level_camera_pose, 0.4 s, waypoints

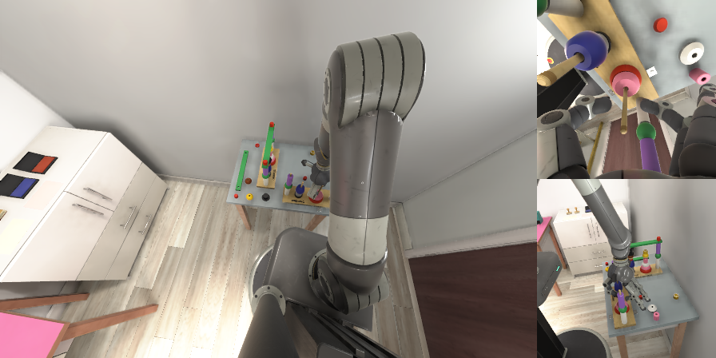R 244 771 363, 13 98 -13, 67 1 74, 44, tips 0 -35 159, 30 119 162, 0 32 162, -30 118 162. Camera 870, 0 88 48, 100 0 0
R561693341513598487567501574044t500500500i500500500m500500500r500500500

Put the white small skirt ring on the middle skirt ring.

R557679352511599491558501582045i500506495m500501498r500506495
